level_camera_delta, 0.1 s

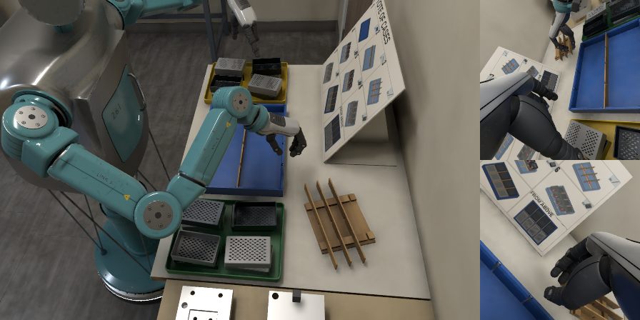R 56 734 641, 8 100 -1, 100 -8 4, 16, tips 15 31 124, 21 62 126, 4 62 125. L -36 636 968, 0 100 0, -56 0 83, 72, tips 15 12 123, 16 -105 124, 6 -44 74. Base. Camera 826, -6 76 64, 100 8 0

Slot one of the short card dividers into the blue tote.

R536501462500495500499t500499500i500500500m500499500 L500500500500500500499t500500500i500500500m500500500 B500500500
